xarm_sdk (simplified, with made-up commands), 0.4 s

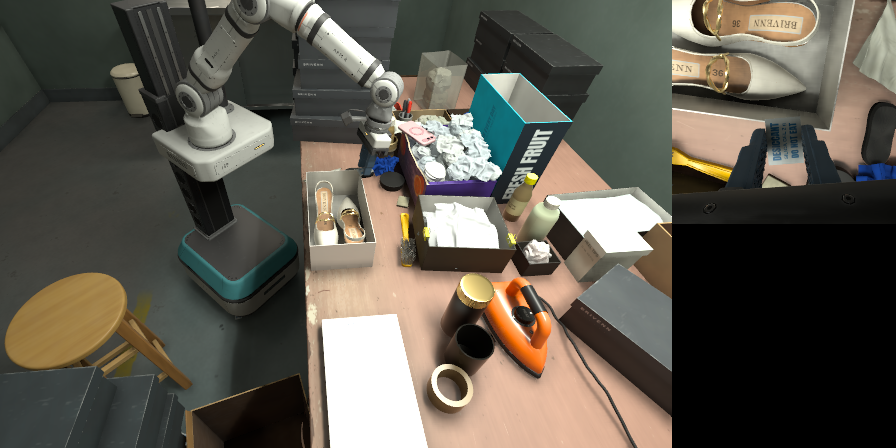R 629 130 149, -9 -17 -98, -85 53 -2, 30. Camera 1060 -532 742, -43 53 -73, 77 64 2
arm.set_servo_cartesian([628.5, 129.6, 148.7, -179.0, -10.7, -122.4])
arm.set_gripper_position(234)

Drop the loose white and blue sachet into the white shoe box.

arm.set_servo_cartesian([597.8, 91.7, 139.9, -180.5, -4.4, -137.3])
arm.set_gripper_position(214)
